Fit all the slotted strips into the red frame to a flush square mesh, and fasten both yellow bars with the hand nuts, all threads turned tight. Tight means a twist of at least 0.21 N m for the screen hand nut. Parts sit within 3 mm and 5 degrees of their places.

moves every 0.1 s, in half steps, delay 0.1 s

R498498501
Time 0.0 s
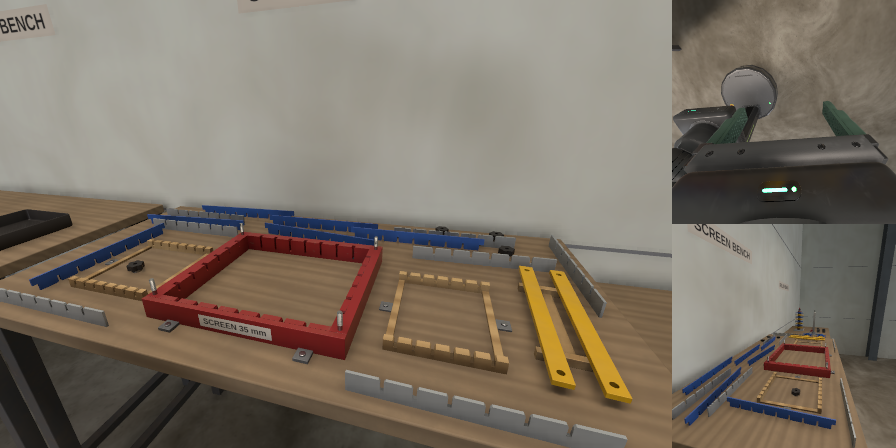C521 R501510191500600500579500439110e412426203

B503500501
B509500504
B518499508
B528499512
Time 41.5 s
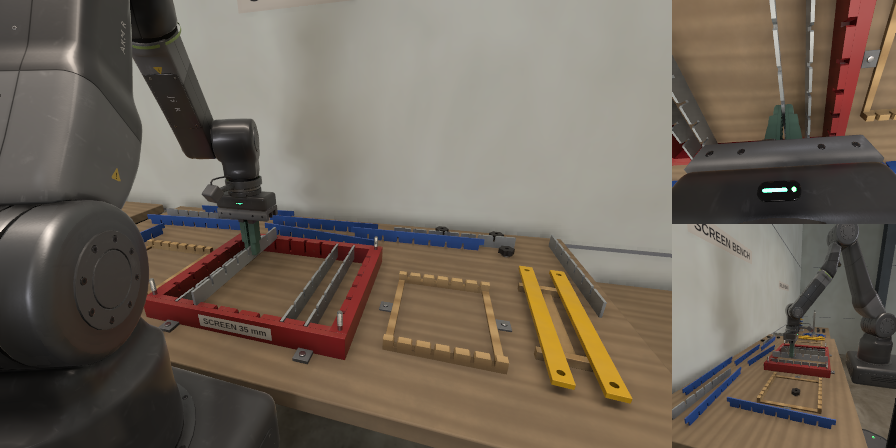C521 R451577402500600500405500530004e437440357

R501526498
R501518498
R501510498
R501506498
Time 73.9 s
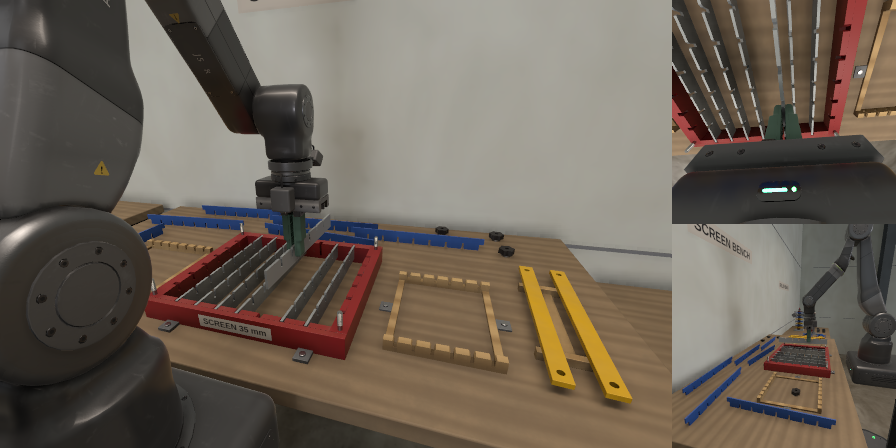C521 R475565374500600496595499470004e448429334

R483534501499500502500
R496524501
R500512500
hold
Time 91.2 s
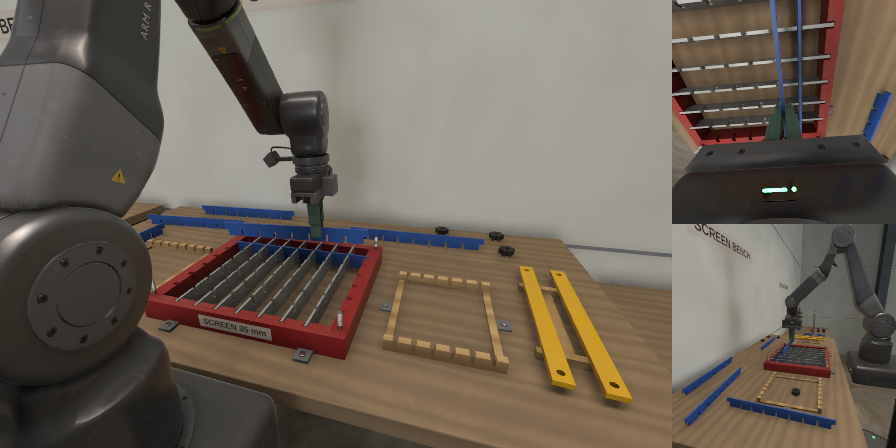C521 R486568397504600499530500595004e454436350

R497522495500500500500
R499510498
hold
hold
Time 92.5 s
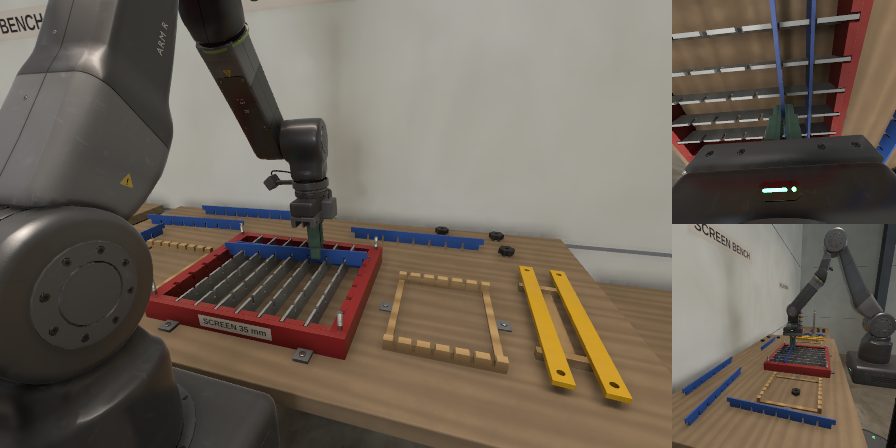C521 R486577397504600498530500595004e455441357

R492506500501500504500
R496510501503500505500
R496510501503500505500
R498510499503500505500
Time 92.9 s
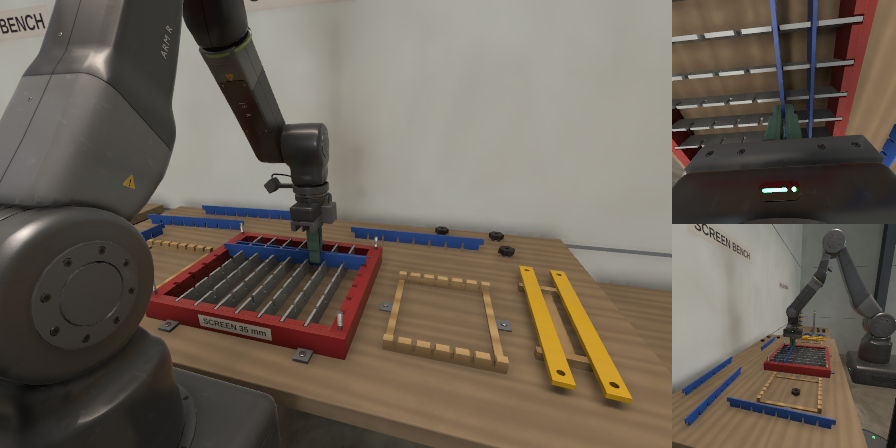C521 R485579397501600500530500595004e456442358

R499512498
R501514498
R501510498
R499506498
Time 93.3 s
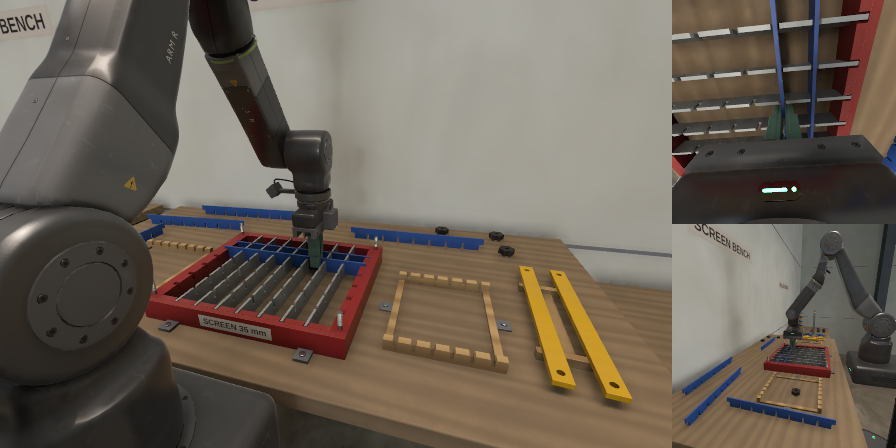C521 R485582397500600500530500595004e458444360

hold
hold
R499502498500500500516
hold
hold
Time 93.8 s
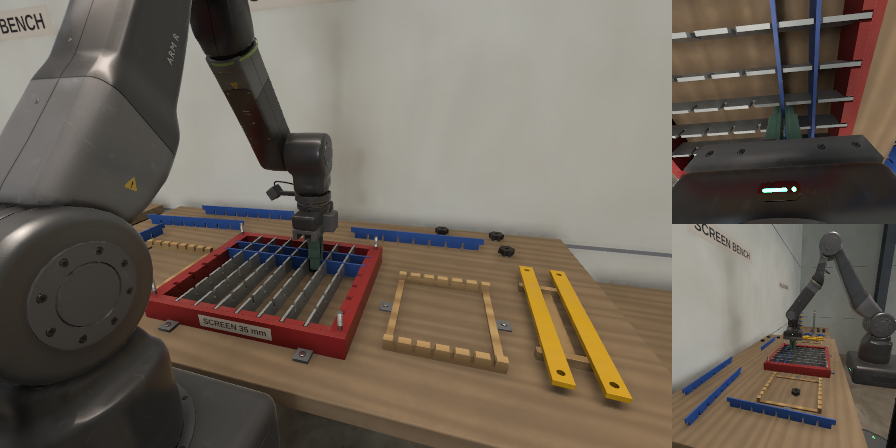C521 R485583397500600500530500595004e458444360

hold
hold
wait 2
R500486500
R500470500
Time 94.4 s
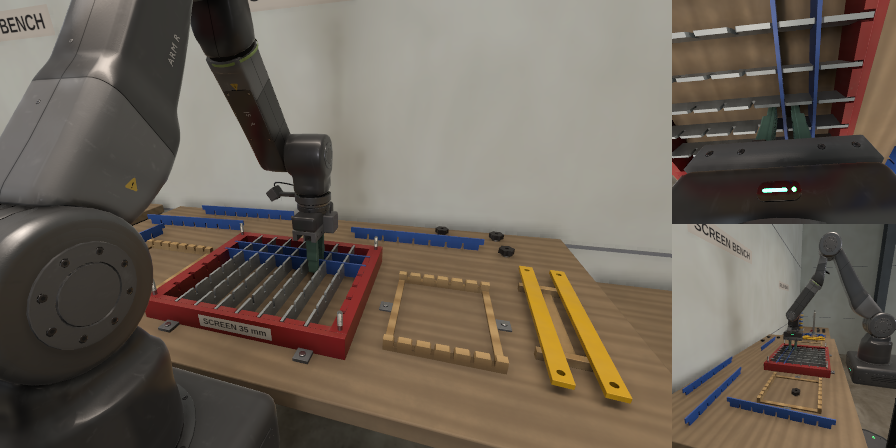C521 R485583397500600500530500595020e457443360

R504448499
R512434503
R533436514
R557450525
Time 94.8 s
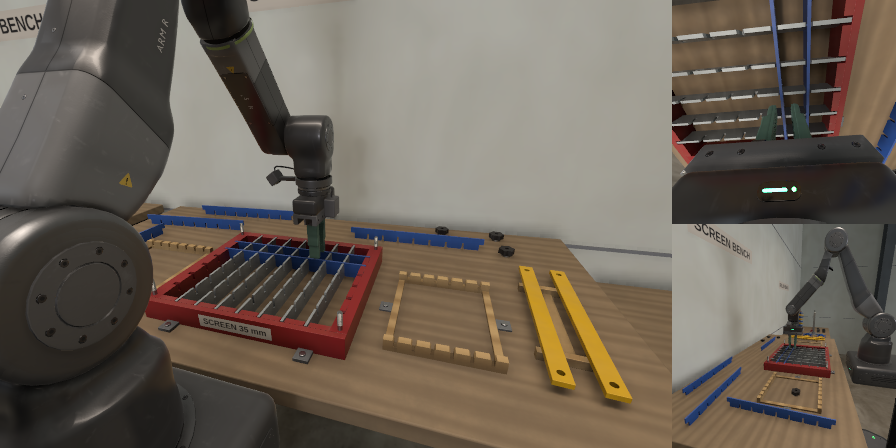C521 R487572398500600500530500595020e457438352

R585470538
R605488546
R616498551
R618500552
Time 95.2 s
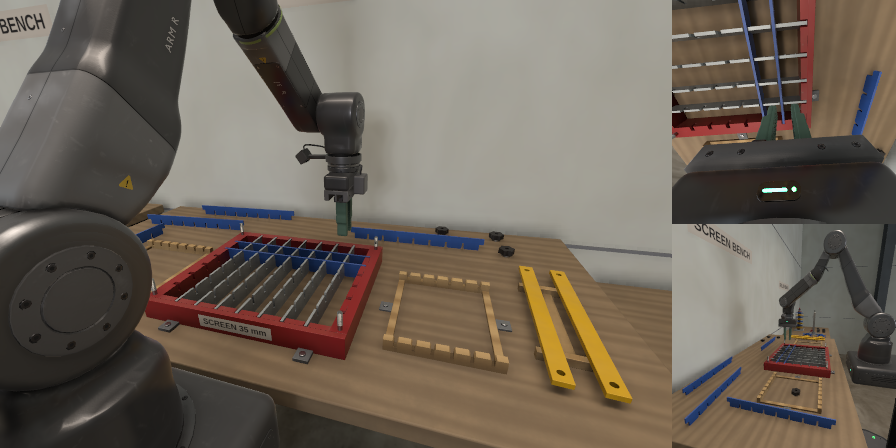C521 R507566407500600500530500595020e467443356

R618498552
R619498550
R618498552
R616500551
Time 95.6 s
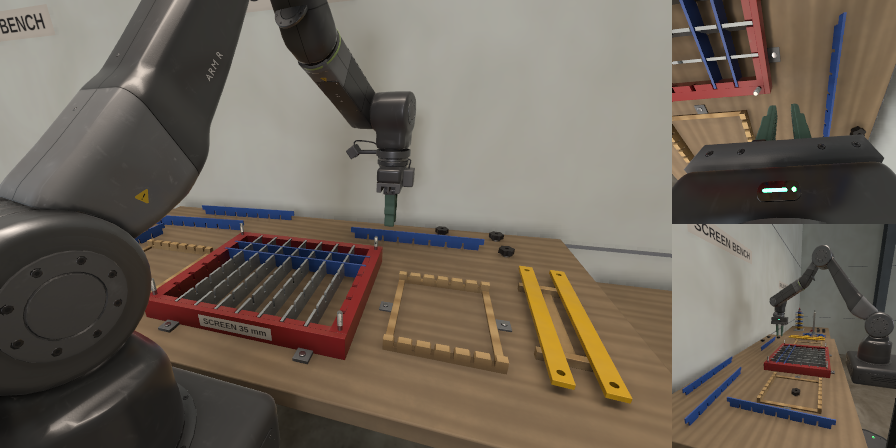C521 R533566418500600500530500595020e482456365

R607508547
R592516540
R568528531
R542538521
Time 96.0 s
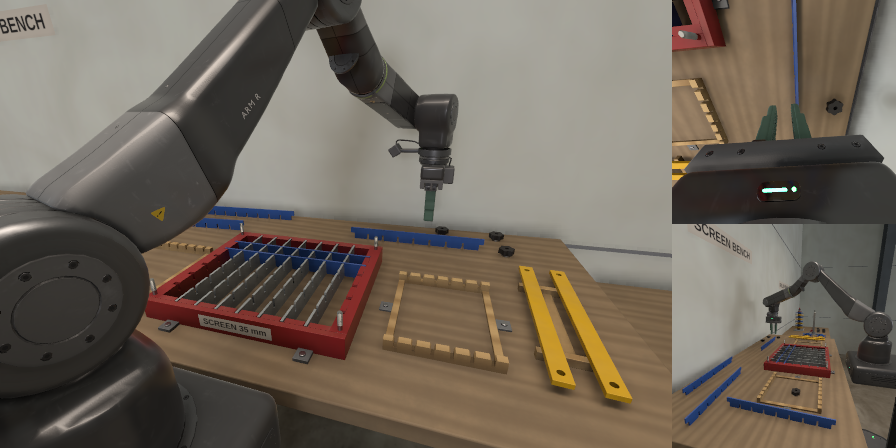C521 R555569427500600500530500595020e494472372

R518536510
R503526503
R498514499
hold
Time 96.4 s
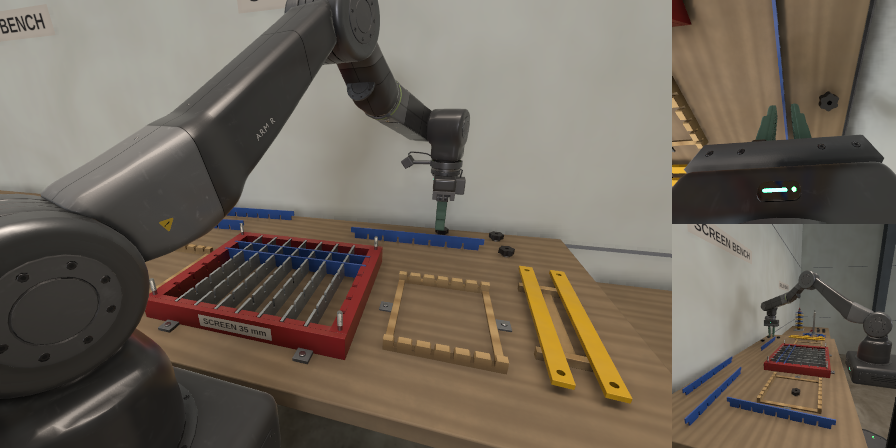C521 R559576429500600500530500595020e496477374

hold
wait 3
R496496499
R494496498
hold
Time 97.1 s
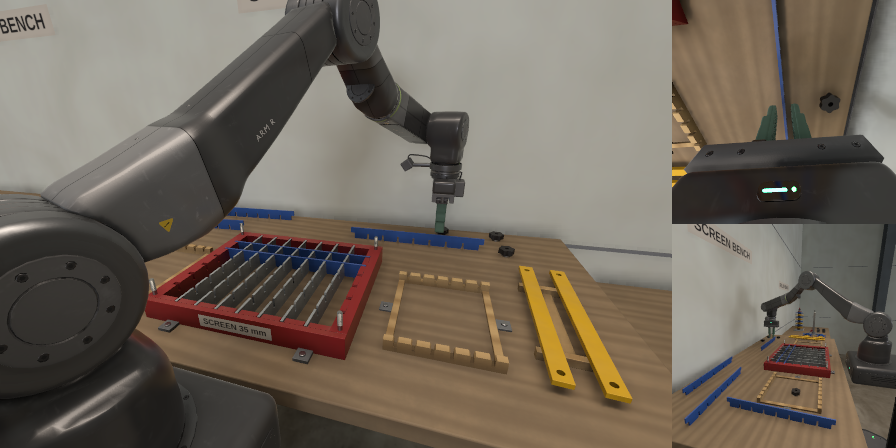C521 R559576429500600500530500595020e496476374

hold
hold
R500508500
R501518498
R499528498
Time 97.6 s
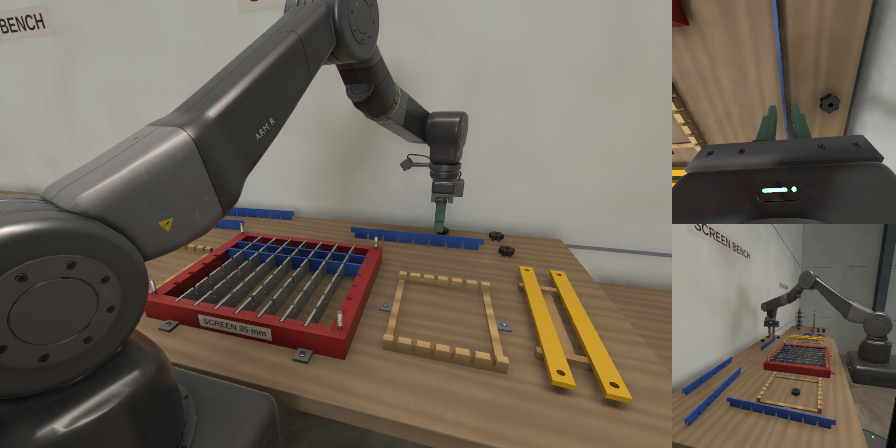C521 R559578430500600500530500595020e496478374

R498530499
R498528499
R498520499
hold
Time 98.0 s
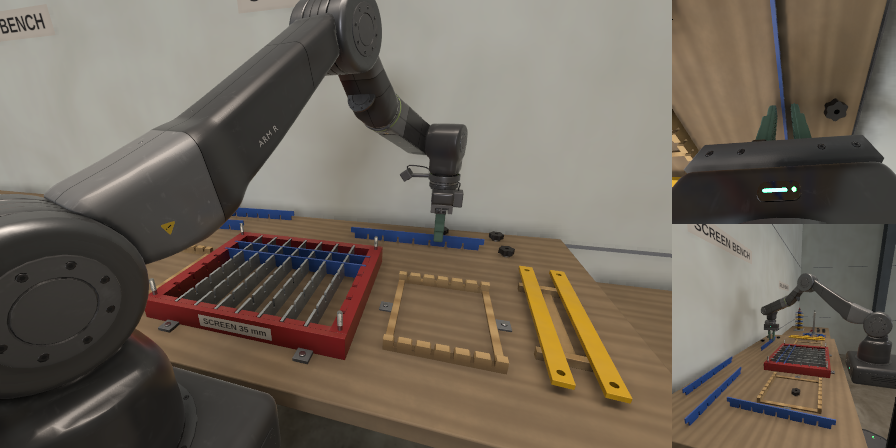C521 R559584430500600500530500595020e497481376

hold
R497498497500500500480
hold
R498498499
